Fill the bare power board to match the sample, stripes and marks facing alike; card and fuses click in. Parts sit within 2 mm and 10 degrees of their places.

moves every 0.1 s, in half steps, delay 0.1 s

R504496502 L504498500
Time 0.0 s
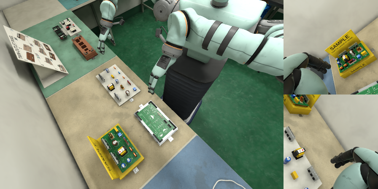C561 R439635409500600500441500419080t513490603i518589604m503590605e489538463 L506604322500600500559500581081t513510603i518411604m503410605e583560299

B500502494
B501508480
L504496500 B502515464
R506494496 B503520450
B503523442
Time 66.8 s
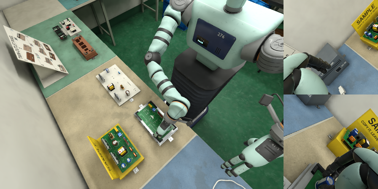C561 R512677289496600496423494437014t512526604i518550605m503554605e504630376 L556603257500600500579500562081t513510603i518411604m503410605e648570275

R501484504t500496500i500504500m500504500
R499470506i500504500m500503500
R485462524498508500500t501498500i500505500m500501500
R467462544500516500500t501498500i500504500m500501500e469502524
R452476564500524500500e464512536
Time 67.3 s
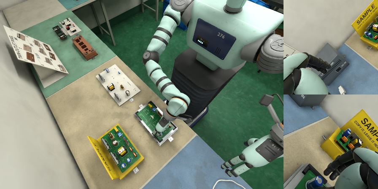C561 R509671292496600495420494440022t512522604i518556606m503557605e502630378 L556603257500600500579500562081t513510603i518411604m503410605e648570275

R441490578500532500500e468526549
R438498585502534500500e473530554
R438500585502534500500e476530556
R438500585502534500500e481530555
R438500585502534500500
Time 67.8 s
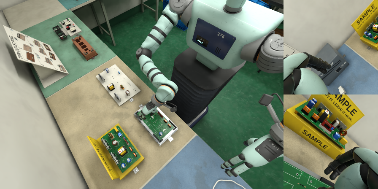C561 R493669314495600496406494466024t512521604i518558606m503558605e493637392 L556603257500600500579500562081t513510603i518411604m503410605e648570275

R436498583502534500500
R436500583502534500500
R436500585502534500500e493524554
R436500585502534500500e493520554
R436500585502534500500e500522551
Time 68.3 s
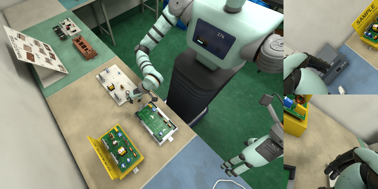C561 R476669337495600498400495497024t512521604i518558606m503558605e490645408 L556603257500600500579500562081t513510603i518411604m503410605e648570275

R438498585502534500500
R438498585502534500500e525534540
R436500585502534500500e537540530
R438502585502534500500e538538522
R438502585502534502500e534530515
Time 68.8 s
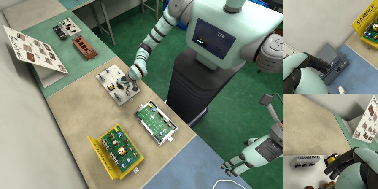C561 R458669360496600500404496528024t512521604i518558606m503558605e494654421 L556603257500600500579500562081t513510603i518411604m503410605e648570275

R436500585502534502500e526520511
R438500585502532500500e517512507
R438500585502534500500e509508504
R438500585502534502500e502502502
R438500583502534502500
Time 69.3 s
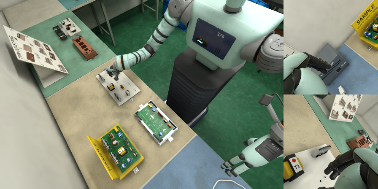C561 R441670383497600502418496557024t512521604i518558606m503558605e501659424 L556603257500600500579500562081t513510603i518411604m503410605e648570275

R438500583502532500500
R441504580500530500500
R449508571500528500500e470480527
R469514545502518502500
R488518518
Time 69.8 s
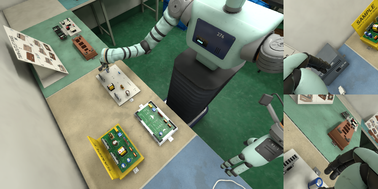C561 R425672403498600503437496577024t512521604i518558606m503558605e495656429 L556603257500600500579500562081t513510603i518411604m503410605e648570275

R498512508500502502500
hold
R502498500
hold
R502500502
R502508502
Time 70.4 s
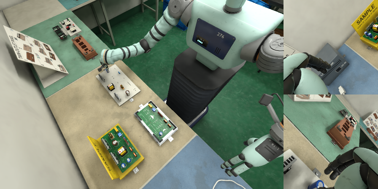C561 R424674404497600503438495578024t512521604i518558606m503558605e495655431 L556603257500600500579500562081t513510603i518411604m503410605e648570275

R502518500t500503500i500496500m500498500
R502520500t500505500i500494500m500496500
R502518502
R502510502t500504500i500494499m500496500
Rt500504500i500494499m500496500
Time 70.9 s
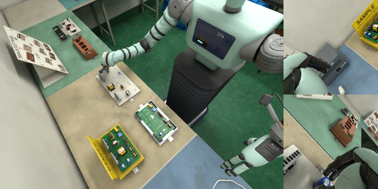C561 R425679404497600503438495578017t513525604i518553606m503555605e495656433 L556603257500600500579500562081t513510603i518411604m503410605e648570275

Rt500502500i500499500m500496500
Rt500499500m500496500
Rm500498500
Rt501505499i499496499m500500499
R500484502t501511497i499493498m500499499
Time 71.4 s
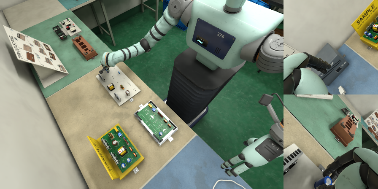C561 R425680404497600503438495578014t512524605i518551606m503551605e495656433 L556603257500600500579500562081t513510603i518411604m503410605e648570275

R502468500t501508499i499496499m501500500
R507450495500496498500i500496499m500499500
R512438490500490498500t501507498i500495498m500498499e496496479
R523452476500478500500t501509498i500494498m500497499
R534476462500468500500t501510497i499493498
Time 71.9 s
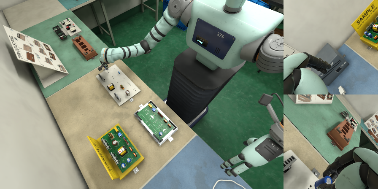C561 R426670403497600503435496576012t513527605i518551606m503552605e495655429 L556603257500600500579500562081t513510603i518411604m503410605e648570275

R539492459500464500500t501511497i499492498m500497499
R539496459500464500500t501511496i499492497
R537498458500464500500m500496498e502502521
R537500458500464500500e499498524
R539498459500462498500e498498520
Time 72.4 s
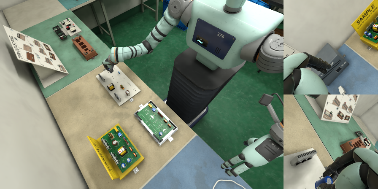C561 R436667391495600502414495550011t513527604i517550605m503551605e498658432 L556603257500600500579500562081t513510603i518411604m503410605e648570275

R539498459498462498500
R539498459498464498500
R537498458498464500500
R537498458498464500500
R537498460498464498500e487488514
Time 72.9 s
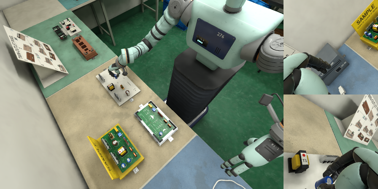C561 R446667379495600501401495516011t513527604i517550605m503551605e497657437 L556603257500600500579500562081t513510603i518411604m503410605e648570275

R539496459498462498500e484486511
R539496459498462500500e484488507
R537498458498464500500e487488504
R537498458498464500500e485488501
R537496458498464500500e486488497
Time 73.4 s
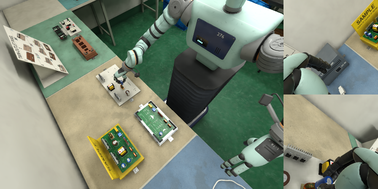C561 R457667366495600499402495481011t513527604i517550605m503551605e494654439 L556603257500600500579500562081t513510603i518411604m503410605e648570275

R537496460500464498500
R537496458500462498500
R539498459498462500500
R539498459498464500500t500511497m501497499
R537496458498464500500
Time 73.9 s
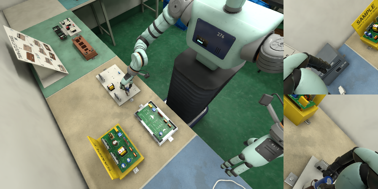C561 R467667354496600498415496448011t513527604i517550605m503551605e491652437 L556603257500600500579500562081t513510603i518411604m503410605e648570275

R537496458498462498500
R537498458498462498500
R537496458498464500500
R537496458498464500500
R537498458498464500500
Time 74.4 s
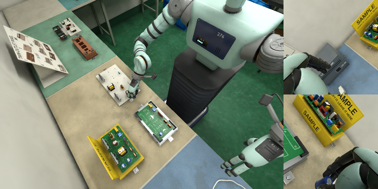C561 R478667342497600497438496421011t512527604i517550605m504551605e489650432 L556603257500600500579500562081t513510603i518411604m503410605e648570275

R537498458498464500500
R537496460500464498500
R537496460500462498500
R537496458498462500500
R537496458498464500500
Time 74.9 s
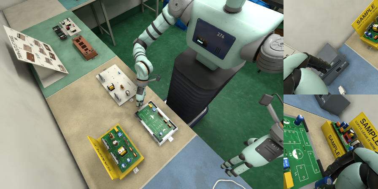C561 R488667329499600496470496405011t512527604i517550605m504551605e487647423 L556603257500600500579500562081t513510603i518411604m503410605e648570275

R539496459498464500500
R539496459498464500500
R537496460500464500500
R537496458500464498500
R539496459498464498500
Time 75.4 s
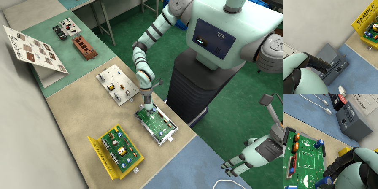C561 R498667317500600496505496400011t512527604i517550605m504551605e486643412 L556603257500600500579500562081t513510603i518411604m503410605e648570275

R538496461498464500500
R537496460498464500500
R537496458500464500500
R537496458500464500500
R537498460498464500500
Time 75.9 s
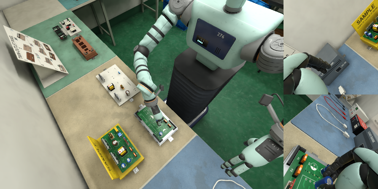C561 R509667304502600497540496408011t512527604i517550605m504551605e490638397 L556603257500600500579500562081t513510603i518411604m503410605e648570275

R536508464498466500500t502511497i500493498
R531520469498472500500
R518526483498484500500
R505524497
R500512502500500502500
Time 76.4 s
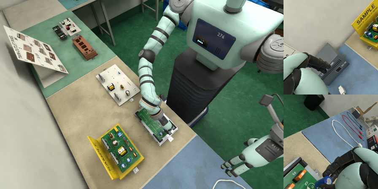C561 R517671295504600497563495423011t512527604i518550605m504551605e497635385 L556603257500600500579500562081t513510603i518411604m503410605e648570275

R499502504
hold
hold
hold
hold
hold
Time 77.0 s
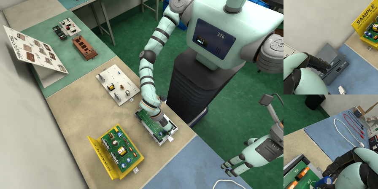C561 R517674295503600497564496423011t512527604i518550605m504551605e498636385 L556603257500600500579500562081t513510603i518411604m503410605e648570275

R499496506
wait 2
R502496502
hold
R502496502500504500500
R504498503502510498500
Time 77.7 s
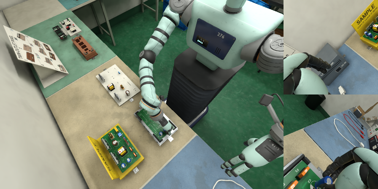C561 R517673295503600497563496423011t512527604i518550605m504551605e498636385 L556603257500600500579500562081t513510603i518411604m503410605e648570275

R505500503502512498500
R504500503
R502502502t503511497
R500504502
R499506504
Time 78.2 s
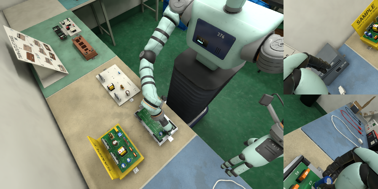C561 R518674295504600498558496419011t513527604i518550605m504551605e498636386 L556603257500600500579500562081t513510603i518411604m503410605e648570275

R501506504
R502504502
hold
hold
hold
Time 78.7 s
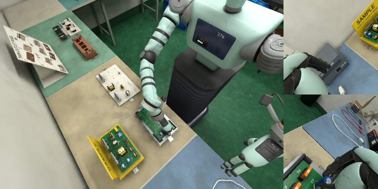C561 R518676295504600498558496419011t513527604i518550605m504551605e498637386 L556603257500600500579500562081t513510603i518411604m503410605e648570275

Rt500508498i500495498m500498499
R499498504t500502500i500499500m500499500
Rt500499500i500501500m500501500
Rt500499500i500502500m500502500
Rt500498500i500502500m500502500
R502496502t500498500i500502500m500503500
R502484502t500496500i500505500m500504500
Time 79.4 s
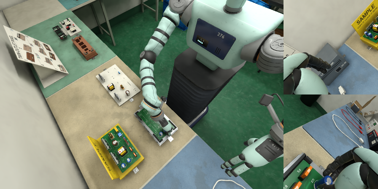C561 R518676295504600498558496419015t513525605i518553606m504553605e498637386 L556603257500600500579500562081t513510603i518411604m503410605e648570275

R497470505500502500500t500499500i499502500m500501500
R482462517500512500500
R467462530500522500500m500499500
R453476540500528500500
R444490544500534500500
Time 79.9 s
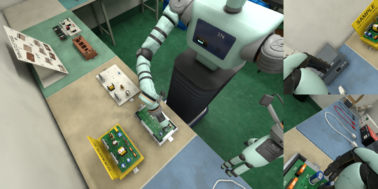C561 R512669299503600498548497412019t513523605i517555606m504555605e493636390 L556603257500600500579500562081t513510603i518411604m503410605e648570275

R442498545500536500500e479518555
R444498546500536500500
R444498546500536500500
R443500548500536500500
R443498548500536500500
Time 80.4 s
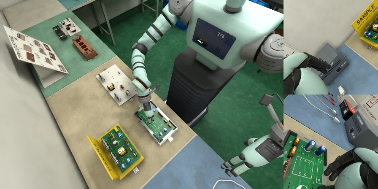C561 R496668311502600496515496401019t513523605i517555606m504555605e487640406 L556603257500600500579500562081t513510603i518411604m503410605e648570275

R444498546500536502500
R442498545500536502500
R442498545500536500500
R444500546500536500500
R444498546500534500500
